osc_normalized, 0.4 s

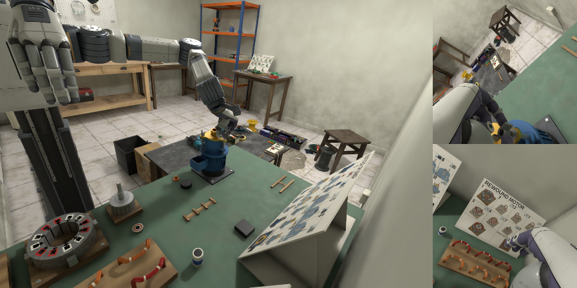R 440 115 430, 0 0 -100, 100 0 0, 96, tips 15 -12 123, 21 106 124, 4 106 125, -13 107 122, -28 104 102. L 390 569 196, -14 -2 -99, 16 -99 -1, 5, tips 17 -30 107, 18 -56 108, 6 -44 67, -10 -42 60, -22 -41 54. Base. Camera 920 115 537, -69 54 -48, 59 81 6

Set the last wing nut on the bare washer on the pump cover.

[0.000, 0.000, 0.000, 0.000, 0.000, 0.000, -1.00, 0.000, 0.000, 0.000, 0.000, 0.000, 0.000, 0.000, 0.000, 0.000, 0.000, 0.000, 0.000, 0.000, 0.000, 0.000, -0.002, -0.001, -0.012, 0.000, 0.000, 0.000, 0.94, 0.000, 0.000, 0.000, 0.000, 0.000, 0.000, 0.000, 0.000, 0.000, 0.000, 0.000, 0.000, 0.000, 0.000, 0.000, 0.000, 0.000, 0.000]
